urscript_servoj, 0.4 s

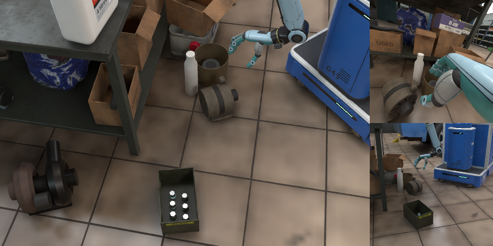R joints 43 51 71 79 5 -80 29, 598 -305 250, 47 -12 -87, 31 -90 29, 75, tips 18 10 148, 25 102 150, 5 102 149, -15 103 145, -33 105 130. Camera 1464 654 1604, -29 -49 -82, -83 56 -4
servoj([0.7492, 0.8912, 1.2466, 1.3738, 0.0873, -1.3911, 0.5055])
rq_move(88)
set_thumb([0.018, 0.010, 0.148])
set_index([0.025, 0.102, 0.150])
set_middle([0.005, 0.102, 0.149])
set_ring([-0.015, 0.103, 0.145])
set_little([-0.033, 0.105, 0.130])

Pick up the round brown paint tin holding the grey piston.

servoj([0.9498, 0.9749, 1.1384, 1.2776, -0.0963, -1.1610, 0.1457])
rq_move(87)
set_thumb([0.018, 0.009, 0.148])
set_index([0.025, 0.103, 0.149])
